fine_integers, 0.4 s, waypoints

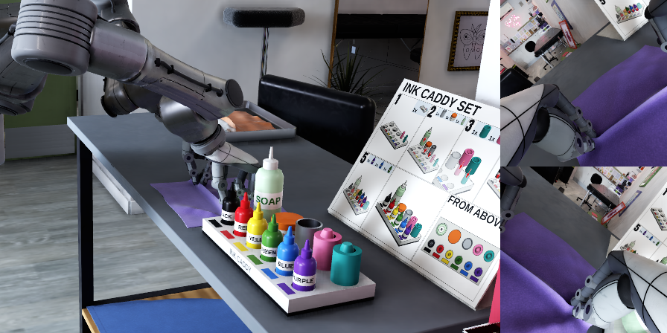R 427 -492 20, 2 0 -100, 99 -16 2, 0, tips 17 40 135, 26 51 135, 7 52 135, -11 44 66. L 468 -310 19, 2 0 -100, -97 25 -2, 0, tips 17 -41 135, 26 -53 135, 4 -51 135, -11 -44 67. Base. Camera -344 -1547 525, 58 76 -31, 81 -59 6
42675,-49159,1976,23789,20319,179,0,1679,4041,13504,2591,5090,13455,680,5204,13472,-1056,4358,6634,46822,-31003,1856,-19159,24775,-189,0,1689,-4097,13491,2626,-5324,13530,396,-5137,13534,-1059,-4400,6746,0,0,0

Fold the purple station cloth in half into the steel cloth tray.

42782,-49175,2350,23799,20330,79,3,1980,6445,12604,2234,4168,13060,578,4413,13039,-1057,4491,6137,46946,-30918,2249,-19117,24826,-137,0,1972,-6409,12620,2229,-4287,13065,528,-4201,12995,-1058,-4500,6251,13,-1,0
